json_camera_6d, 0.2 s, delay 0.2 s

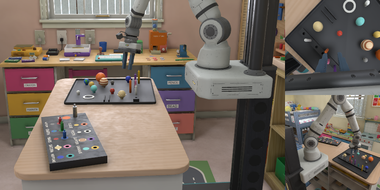R -78 -142 1856, -15 98 10, -81 -18 56, 27. Base. Camera 553, 1 -95 -30
{"arm": {"position": [-0.078, -0.142, 1.856], "rotation": [-0.566, 0.000, -0.824, -0.811, -0.179, 0.557], "gripper": 0.027}, "base": [0.000, 0.000, 0.000]}

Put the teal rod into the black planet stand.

{"arm": {"position": [-0.045, -0.146, 1.945], "rotation": [-0.463, -0.008, -0.886, -0.876, -0.148, 0.459], "gripper": 0.027}, "base": [0.000, 0.000, 0.000]}
